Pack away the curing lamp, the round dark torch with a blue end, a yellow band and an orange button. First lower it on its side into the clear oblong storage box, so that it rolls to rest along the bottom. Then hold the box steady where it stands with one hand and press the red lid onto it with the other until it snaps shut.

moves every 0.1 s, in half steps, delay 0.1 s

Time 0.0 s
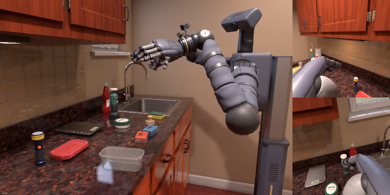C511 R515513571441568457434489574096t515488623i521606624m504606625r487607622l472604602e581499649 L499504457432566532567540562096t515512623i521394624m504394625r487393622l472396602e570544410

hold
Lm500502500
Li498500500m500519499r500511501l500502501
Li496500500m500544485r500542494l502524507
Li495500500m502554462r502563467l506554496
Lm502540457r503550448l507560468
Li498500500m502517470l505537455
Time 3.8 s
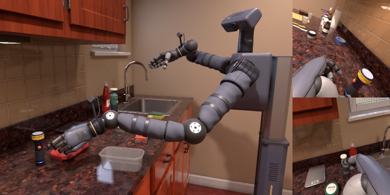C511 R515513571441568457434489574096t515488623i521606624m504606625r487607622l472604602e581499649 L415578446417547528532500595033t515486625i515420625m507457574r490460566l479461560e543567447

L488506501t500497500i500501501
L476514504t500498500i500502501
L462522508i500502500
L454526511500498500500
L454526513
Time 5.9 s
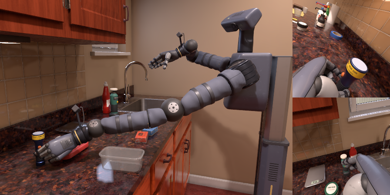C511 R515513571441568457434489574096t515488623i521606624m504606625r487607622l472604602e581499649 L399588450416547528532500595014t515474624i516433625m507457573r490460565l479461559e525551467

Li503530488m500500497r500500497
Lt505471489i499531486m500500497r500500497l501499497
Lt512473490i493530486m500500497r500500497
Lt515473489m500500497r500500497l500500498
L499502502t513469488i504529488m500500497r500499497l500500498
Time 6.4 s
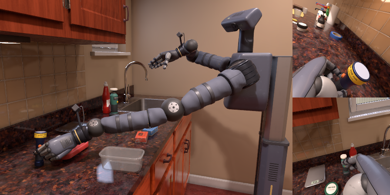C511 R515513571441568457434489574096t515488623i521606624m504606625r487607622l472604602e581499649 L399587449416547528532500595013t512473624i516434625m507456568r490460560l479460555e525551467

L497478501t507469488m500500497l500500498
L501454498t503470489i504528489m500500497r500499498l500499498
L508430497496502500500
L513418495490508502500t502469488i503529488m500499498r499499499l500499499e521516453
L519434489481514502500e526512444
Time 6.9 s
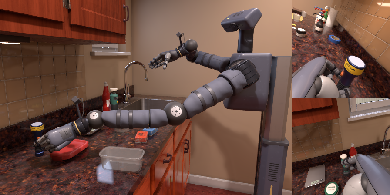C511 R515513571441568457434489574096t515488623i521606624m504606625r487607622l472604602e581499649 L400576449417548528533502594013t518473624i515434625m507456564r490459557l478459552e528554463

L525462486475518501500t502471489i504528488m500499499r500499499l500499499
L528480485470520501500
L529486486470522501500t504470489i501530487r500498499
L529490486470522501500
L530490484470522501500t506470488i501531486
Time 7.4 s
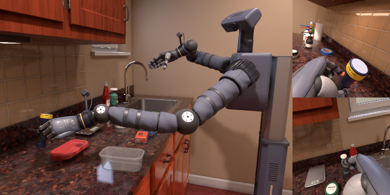C511 R515513571441568457434489574096t515488623i521606624m504606625r487607622l472604602e581499649 L407568445421554530549526583013t515473624i519434625m507455563r490457556l478458551e536558448

L529490486470522501500
L529490486470522501500t506469488i503530487
L529490486470522501500t504470488i505528488
L530490484470522501500
L529490486470520501500t502471489i505527489
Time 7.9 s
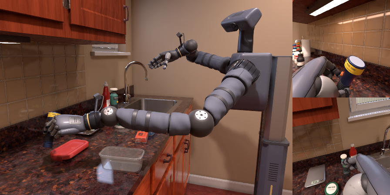C511 R515513571441568457434489574096t515488623i521606624m504606625r487607622l472604602e581499649 L415566441427562528564548560013t519473624i516434625m507455562r490457556l478458551e545554433

L529490486470520501500
L529490486470522501500t502470488i501530487
L531490486470522501500t506470488i496531485
L532490489470522501500t510470488
L532492489470522501500
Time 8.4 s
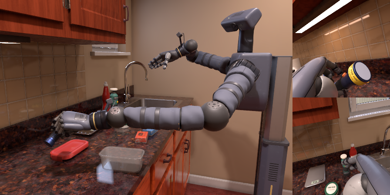C511 R515513571441568457434489574096t515488623i521606624m504606625r487607622l472604602e581499649 L423564437431569523572562530013t513472624i520434625m507455562r490457556l478458551e552545420

L531492491470520501500t509469488i502530487
L532494494470520501500
L535496497470522503500
L536496500470522503500
L537500503470522501500t501469488i504528488
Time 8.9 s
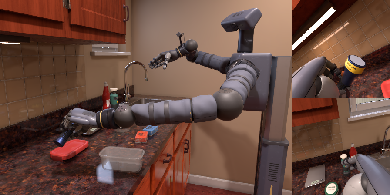C511 R515513571441568457434489574096t515488623i521606624m504606625r487607622l472604602e581499649 L432563435434573516573568496013t521473624i517435625m507455562r490457556l478458551e559534412

L537498503472522502500
L538500505471522504500
L538502508471522504500t499470489i505527489
L542504510471522504500
L541504512471522504500
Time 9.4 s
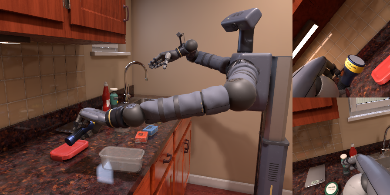C511 R515513571441568457434489574096t515488623i521606624m504606625r487607622l472604602e581499649 L442563435434574509567564462013t520473624i516434625m507455562r490457556l478458551e565525408

L542504514471522504500i503529488
Re500500500 L541504516471522505500t503469488i501530487e514446494
L542506514471522505500e513442497
L543506517469522505500t503470489i505528489e514448498
L542502514471522504500
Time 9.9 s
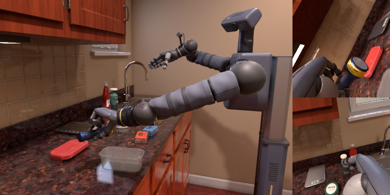C511 R515513571441568457434489574096t515488623i521606624m504606625r487607622l472604602e581499649 L454565439431573502553552433014t518473624i517434625m507455562r490457556l478458551e570513406

L542506514471522504500
L542508514471522504500t503469488i501530487
L542506514471522504500
L542504514470522503500
L542504514471522504500
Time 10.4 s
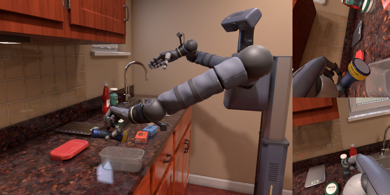C511 R515513571441568457434489574096t515488623i521606624m504606625r487607622l472604602e581499649 L465567442428569496535532412013t516473624i520434625m507455562r490457556l478458551e573503406

L540506513471520504500
L537506512473518505500t506469488
L529504510480516504500
L520502505487510500500
L510502503494506499500
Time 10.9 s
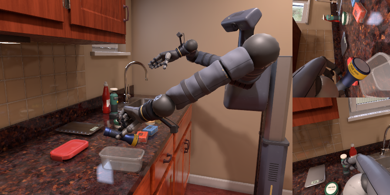C511 R515513571441568457434489574096t515488623i521606624m504606625r487607622l472604602e581499649 L474568445424565493518511402013t517473624i520434625m507455562r490457556l478458551e577495406

hold
hold
hold
L500502500499504497500
L500506500497512496500
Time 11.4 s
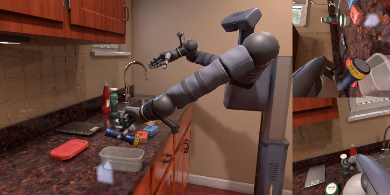C511 R515513571441568457434489574096t515488623i521606624m504606625r487607622l472604602e581499649 L475568445424565494515509402013t518473624i520434625m507455562r490457556l478458551e577494407

L500510500496520496500
L498512499496524496500
L498514499494526495500t506469488
L498518499494526495500
L498530499496520496500
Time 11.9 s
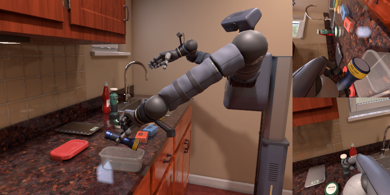C511 R515513571441568457434489574096t515488623i521606624m504606625r487607622l472604602e581499649 L474572446427568506495504400014t519473624i520434625m507455562r490457556l478458551e571493409

L500544500497514496500
L501548498498508499500
L501546498
L500536500
L501526503e494520499
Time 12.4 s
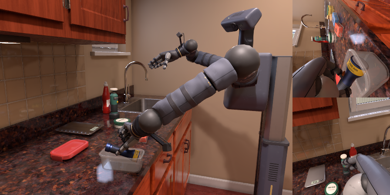C511 R515513571441568457434489574096t515488623i521606624m504606625r487607622l472604602e581499649 L474584445429569512486502401014t521473624i520434625m507455562r490457556l478458551e566502409

L502512501
L500502500
hold
hold
Lt501476492i500526490
L502498501t500492498i499508498
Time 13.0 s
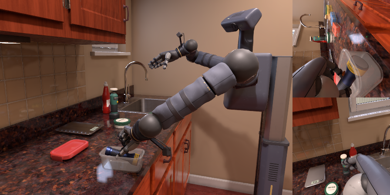C511 R515513571441568457434489574096t515488623i521606624m504606625r487607622l472604602e581499649 L474587446429569512486502401014t521473624i520434625m507455562r490457556l478458551e565505408

L502496501t500501500i500499500
L500490500
L500472500t500501500i501499500
L499448502t500501500
L495428506504496502500t498509500i499491500m500501505r500501502l500501501
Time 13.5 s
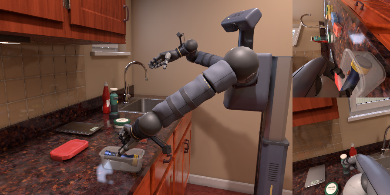C511 R515513571441568457434489574096t515488623i521606624m504606625r487607622l472604602e581499649 L474584445429569512486502401016t521475624i520433626m507455562r490457556l478458551e565502409

L488420514510492503500t496517500i497482500m500502507r500502506l501502505
L477446524517484506500t496523500i497475500m500502507r500502504l500502504
L467480531524478510500t496523500i497474499m500500506r500503504l501502504
L462498532526476511500t498519499i498482498m500499505r500502504l501502503
L459504533526476511500
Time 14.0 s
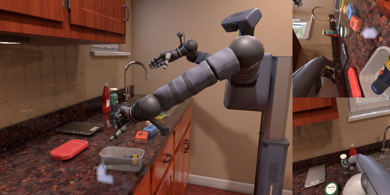C511 R515513571441568457434489574096t515488623i521606624m504606625r487607622l472604602e581499649 L470569450425566511495511401047t517495625i517410626m507457570r490459560l478460555e568498409

L460506536526474511500l500500502
L459504538524472510500r500500502
L456504539521470506500
L453504537517470502500r500499501l500499501
L448504532515468496500r500499501
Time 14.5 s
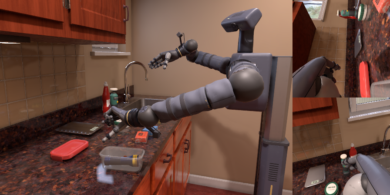C511 R515513571441568457434489574096t515488623i521606624m504606625r487607622l472604602e581499649 L458569460418556505520537409067t516510624i515400626m507456574r490461565l478462559e568521406

L447502530513466491500
L448504528509468487500
L450502524504468482500
L451502523504470479500
L453504519501472476500
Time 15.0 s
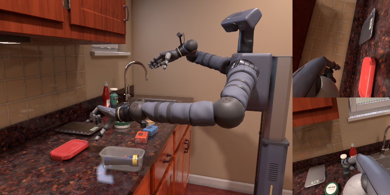C511 R515513571441568457434489574096t515488623i521606624m504606625r487607622l472604602e581499649 L444571468426565486550542424067t516510624i515400626m507456574r490460566l478461559e559541414

L456504516499472475500
L456502516499472475500
L456502516499472475500
L456502516499472475500
L455502514499474475500
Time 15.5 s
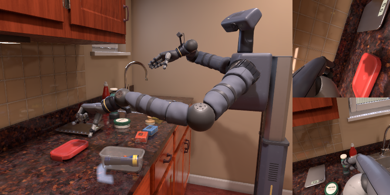C511 R515513571441568457434489574096t515488623i521606624m504606625r487607622l472604602e581499649 L432572472449581469577526442067t516510624i515400626m507456574r490460566l478461559e542548431

L455504514499474475500
L457504514499474475500
L460502514500476478500
L468502511499482484500
L481502506498488490500
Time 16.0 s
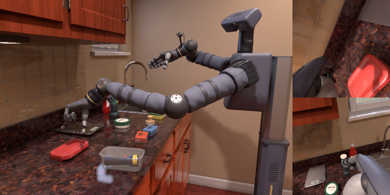C511 R515513571441568457434489574096t515488623i521606624m504606625r487607622l472604602e581499649 L421574476479589460593505462067t516510624i515400626m507456574r490460566l478461559e526544455

L493500501498492495500
hold
hold
L500502500
hold
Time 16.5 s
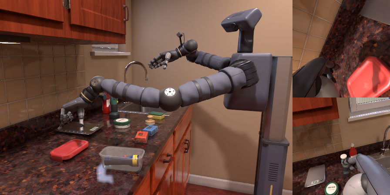C511 R515513571441568457434489574096t515488623i521606624m504606625r487607622l472604602e581499649 L419574477487590458595500469067t516510624i515400626m507456574r490460566l478461559e522540463

Lt499504499i500491497m499499505r500500501
Lt498512495i502485494m498488524r499499514l501501506
Lt498519490i504475486m497454540r496476541l499494528
Lt501520487i505479486m498424529r494436545l495461544
Lt503514489i504486489m499428507r497420523l490421522
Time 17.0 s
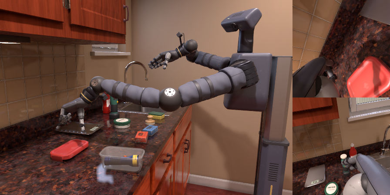C511 R515513571441568457434489574096t515488623i521606624m504606625r487607622l472604602e581499649 L419574477486590458595500468093t514522619i517385620m505442602r489457586l480462570e522540463

Lt502508492i502493493r500436497l490425497
Lt501503496m501485493r503469489l497455479
L500498500t499501498r502487493l500486486
Lt497500499r501495497l501495494
Rt518509502i501507497m500503500r500501500 Lt499500499m500499500
